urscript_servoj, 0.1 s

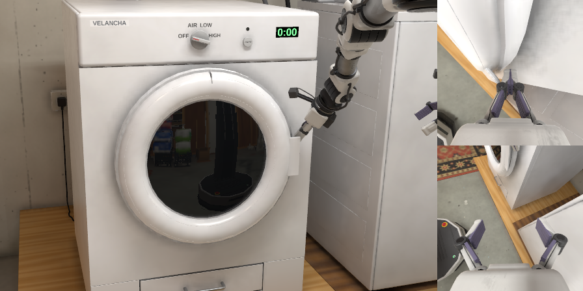R joints 102 10 93 106 -44 -3, 609 -180 867, 41 64 -65, 90 -41 16, 96. L joints 79 -17 34 111 27 129, 783 102 807, 61 22 -76, 69 -63 37, 0. Torso joints 758. Camera -724 837 1267, 91 -29 -29, -30 -95 2
servoj([1.7806, 0.1787, 1.6303, 1.8495, -0.7759, -0.0447]) # right
rq_move(0) # right
servoj([1.3868, -0.3003, 0.6021, 1.9340, 0.4739, 2.2574]) # left
rq_move(255) # left
set_torso([0.758])

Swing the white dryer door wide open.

servoj([1.7821, 0.1774, 1.6314, 1.8504, -0.7753, -0.0446]) # right
servoj([1.4864, -0.3289, 0.8337, 1.9642, 0.4836, 2.2802]) # left
